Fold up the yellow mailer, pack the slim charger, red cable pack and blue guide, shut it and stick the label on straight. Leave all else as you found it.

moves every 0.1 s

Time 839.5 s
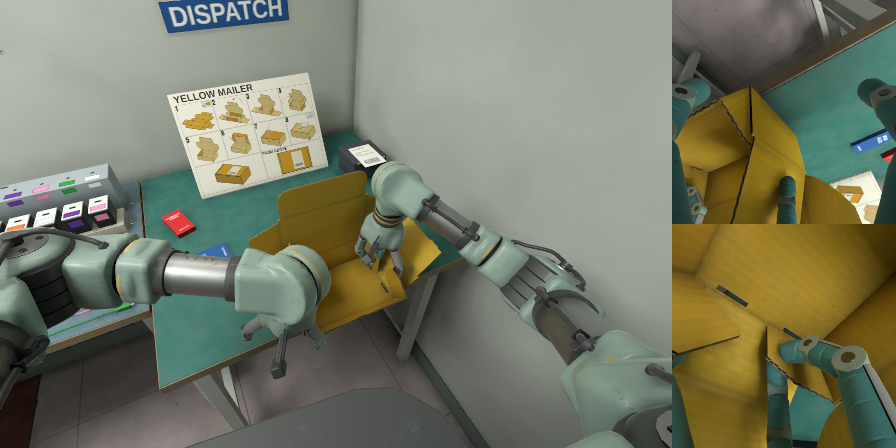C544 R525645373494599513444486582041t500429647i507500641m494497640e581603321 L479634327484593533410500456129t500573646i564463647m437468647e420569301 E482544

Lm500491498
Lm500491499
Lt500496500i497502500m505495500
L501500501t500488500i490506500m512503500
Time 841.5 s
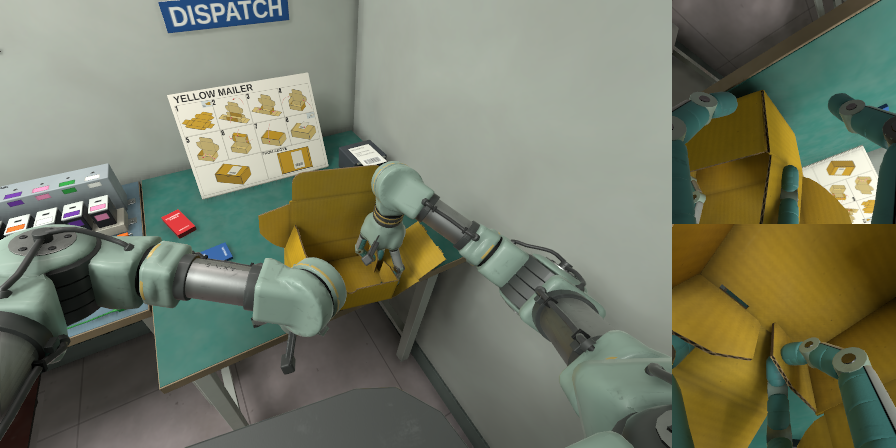C544 R525645374494599513444485582041t500429647i506502641m493497640e581603321 L480635334478586547410501456089t500550647i545474646m448478646e425570303 E482544

L503500503503501502500
Ri491495495 Lm495485499
Lm500486500
Lm503486500
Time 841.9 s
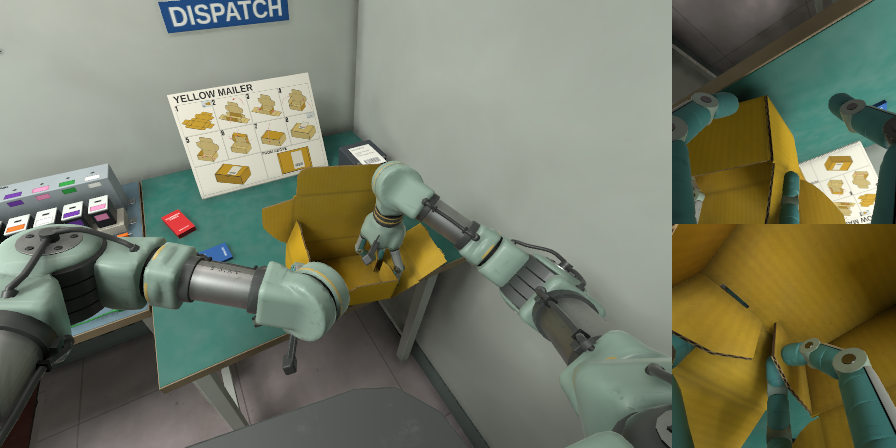C544 R525645374494599513444485582041t500429647i506502641m493497640e581603321 L480635334477584549411501455092t500550647i544475647m444476646e426570303 E482544

Lm505486501
Lm507487501
Lm508487501
R500503498499501500500 Lm509486500
R501503498499507500500 Lm508488500
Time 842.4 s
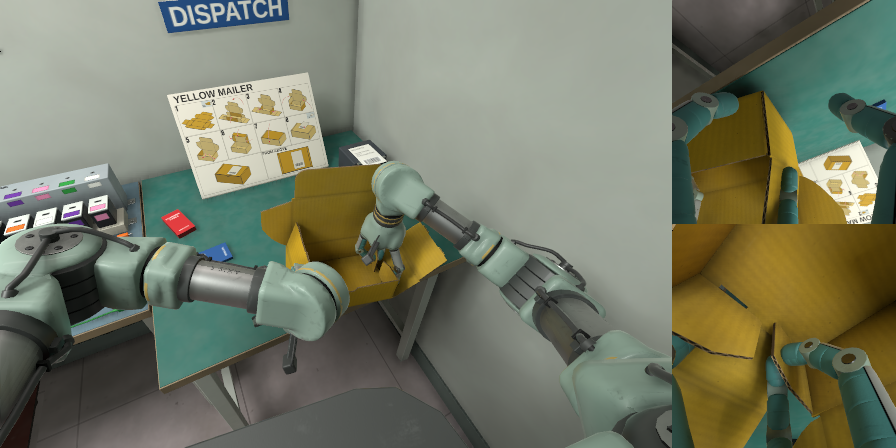C544 R525645374494599513444485582041t500429647i506502641m493497640e581603321 L480635334477584549411501455088t500550647i544475647m450477647e426570303 E482544

R503503499499514500500 Lm508487499
R504503499500520500500 Lm507486499
R505503499500522500500 Lm507485499
R504503499500521500500 Lm506485499
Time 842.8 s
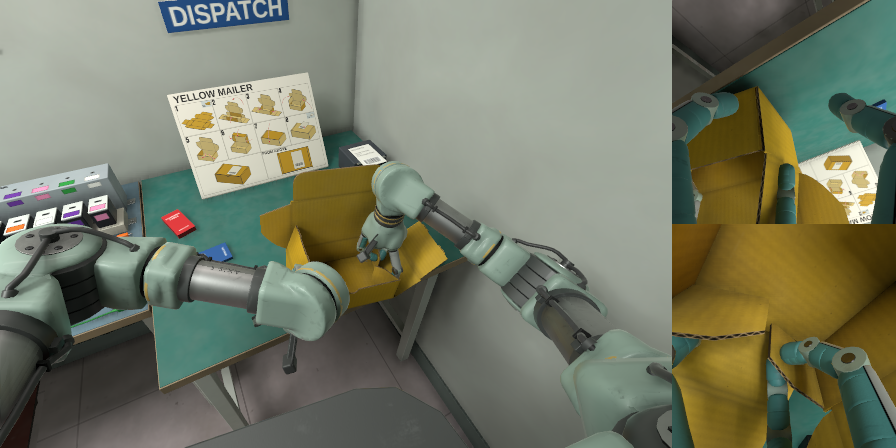C544 R526645374496599514459486590041t500429647i506501641m493497640e581602321 L480635334477584549411501455085t500550647i544475647m455477647e426570303 E482544

R503503499500517500500 Lm506485499
R502503499500512500500
Lm505485499
hold
